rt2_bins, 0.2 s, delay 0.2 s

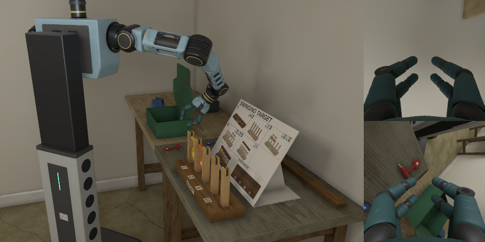R 293 -373 149, -20 63 -75, -18 73 66, 26, tips 19 -21 131, 19 21 131, -19 21 131, -19 -21 131. L 571 376 484, 79 50 -35, -28 -21 -94, 23, tips 18 20 131, 19 -20 131, -19 -20 131, -19 20 131. Base. Camera -1062 -993 669, 85 40 -33, 43 -90 0

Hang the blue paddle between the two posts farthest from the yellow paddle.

0 156 105 117 97 112 149 196 128 128 128 128 128 128 128 128 128 128 128 128 128 128 128 128 128 128 201 128 128 128 128 128 128 128 128 128 128 128 128 128 128 128
